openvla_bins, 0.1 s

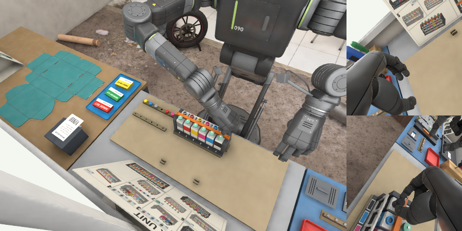R 187 45 721, 8 56 83, 84 41 -36, 4, tips 15 33 125, 16 60 125, 7 45 65, -10 42 57, -22 41 52. L 326 92 594, 8 55 83, 54 -72 43, 40, tips 15 -19 124, 24 -74 125, 6 -74 125, -10 -41 66, -22 -39 59. Base. Camera 772, -8 -56 -83

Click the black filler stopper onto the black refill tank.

128 129 129 128 128 128 0 128 128 128 128 128 128 128 128 128 128 128 128 128 128 128 128 128 128 128 128 128 106 128 128 128 128 128 128 128 128 128 128 128 128 128 128 128 128 128 128
